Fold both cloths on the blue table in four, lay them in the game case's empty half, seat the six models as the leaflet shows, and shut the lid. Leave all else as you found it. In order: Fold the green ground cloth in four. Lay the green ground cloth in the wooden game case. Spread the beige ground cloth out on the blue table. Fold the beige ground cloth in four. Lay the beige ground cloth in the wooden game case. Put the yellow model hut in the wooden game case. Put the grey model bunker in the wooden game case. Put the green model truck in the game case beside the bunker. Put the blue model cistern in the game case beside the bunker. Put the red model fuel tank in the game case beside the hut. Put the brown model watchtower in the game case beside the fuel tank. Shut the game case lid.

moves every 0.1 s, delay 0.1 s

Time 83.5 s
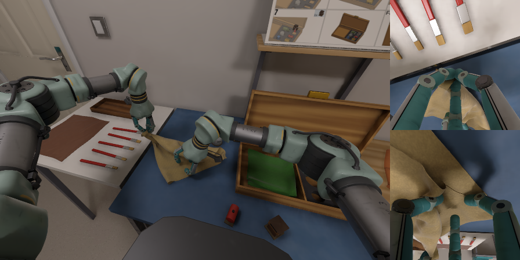C541 R490626345465593514432485429042t500469646i523514645m475515647e573569304 L447612380500600500510500600000t500506648i506497648m490496647e405546324 E515540

R500500502t500495501i506503502m503498499
R500500502t500507499i493495499m511493496
R500500503t500515496i484490495m519489492
R499500503t500517495i481488493m519489491
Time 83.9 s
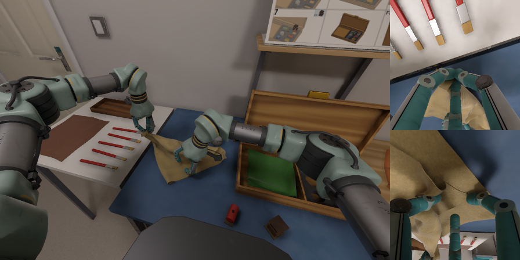C541 R490626346465593514432485429039t500468646i523514645m480511645e572568304 L447612380500600500510500600000t500506648i506497648m490496647e404546324 E515540

R499498503t500513496
R499497503t500492504i512507505m484509506
R500497503
R500497502m482511507
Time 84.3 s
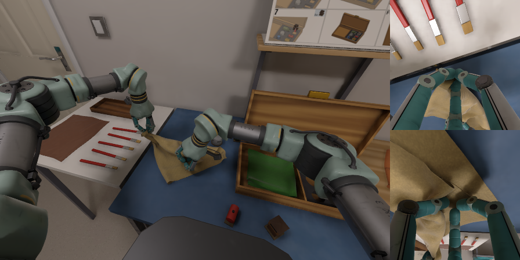C541 R490627348465593514432485429020t500477644i514508642m487507642e572568304 L447612380500600500510500600000t500506648i506497648m490496647e404546323 E515540

R500498501
Ri505503502
hold
Ri505503502
hold
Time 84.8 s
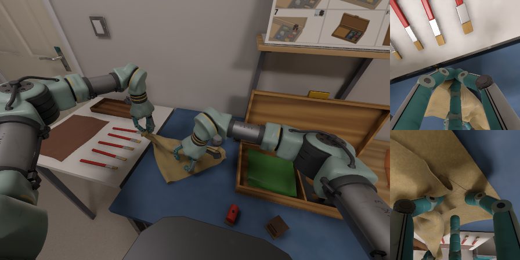C541 R490626348465593514432485429042t500470647i524514646m475515646e571568304 L447612380500600500510500600000t500506648i506497648m490496647e404546323 E515540

Ri506503501
hold
Ri506503502
hold
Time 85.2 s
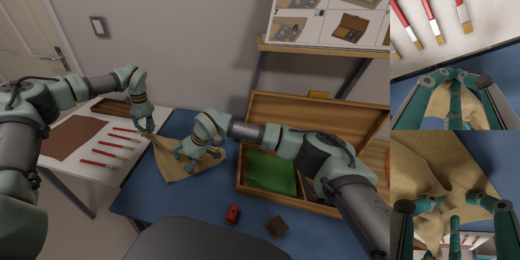C541 R490626348465593514432485429043t500470647i525515646m474515646e571568304 L447612380500600500510500600000t500506648i506497648m490496647e404546323 E515540

Ri506503502
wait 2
Rt500501500i505501502
R502501500498500501500t500505500i498498501m504498500
R503501500496500501500i497497500
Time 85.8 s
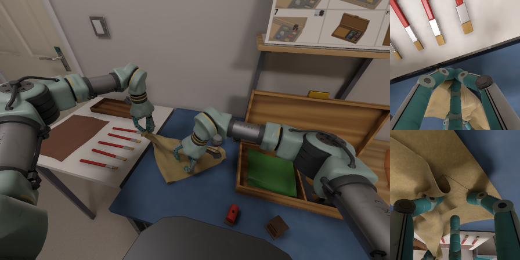C541 R490626348465593514432485429043t500470647i525515646m474515646e571568304 L447612380500600500510500600000t500506648i506497648m490496647e404546323 E515540

R503502501496500501500t500505500i496497500
R503501501t500505500i496497500m504498500
R503501501t500505500i496497500m504498500
R503501500t500505500i497497500m504498500
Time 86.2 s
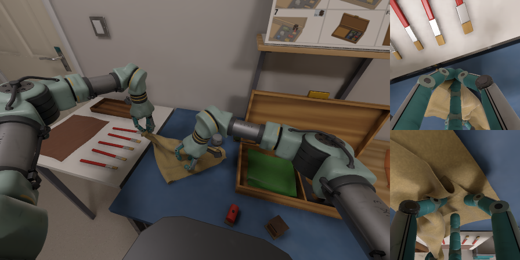C541 R490626349464593510432482429031t500477647i520513646m479512646e570568304 L447612380500600500510500600000t500506648i506497648m490496647e404546323 E515540

R504501500t500505500i496497500m504497500
R504501500t500505500i497497500m504497500
R504501500t500504500i497497500m504497500
R503501500t500504500i497497500m504498500
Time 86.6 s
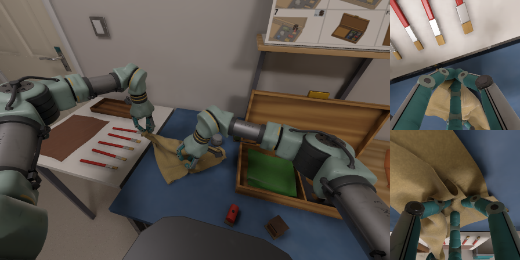C541 R491627350464593510432481429020t500484646i516510646m484509646e571568304 L447612380500600500510500600000t500506648i506497648m490496647e404546323 E515540

R503501500t500504500i497497500m504498500
R504501500t500504500i497497500m504498500
R504501501t500504500i497497500m504497500
Rt500504500i497497500m504497500
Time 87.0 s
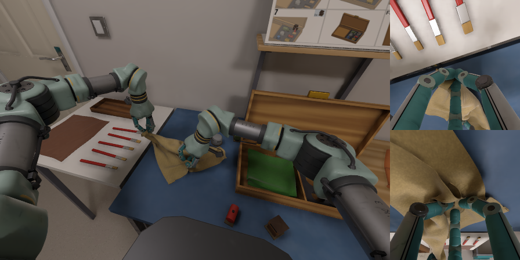C541 R492627350464593510432481429011t500489646i512508646m488507647e571568304 L447612380500600500510500600000t500506648i506497648m490496647e404546323 E515540

R503501500t500504501i497497501m504497500
R503501500t500504501m505498500
Rt500505500i496496500m505497500
Rt500507499i500497499m506497499
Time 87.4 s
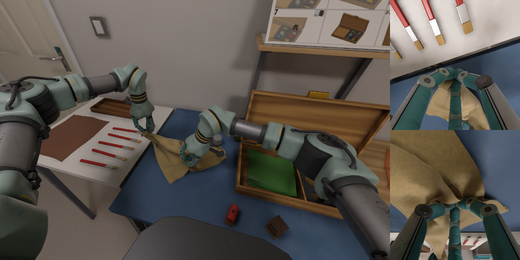C541 R493627351464593510432481429005t500492648i510508648m490506648e572568304 L447612380500600500510500600000t500506648i506497648m490496647e404546324 E515540

Rt500503499i500497499m507495498
Rt500507496i493493496m508495495
Rt500512493i485488491m516490489
Rt500518489i479485485m523486483
R501497498t500519489i479485485m524485483
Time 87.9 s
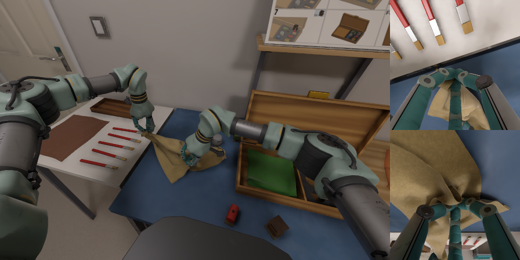C541 R493627351464593510432481429002t500494647i508508647m492506648e572569304 L447612380500600500510500600000t500506648i506497648m490496647e405546323 E515540

R501491498m523485483
R501482498
R500474498
R500469498
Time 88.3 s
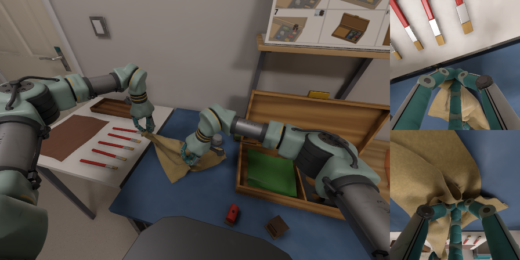C541 R493625350464593510432481429000t500494647i507507646m494505647e572567304 L447612380500600500510500600000t500506648i506497648m490496647e404546323 E515540

R500469498
R501477498
hold
hold
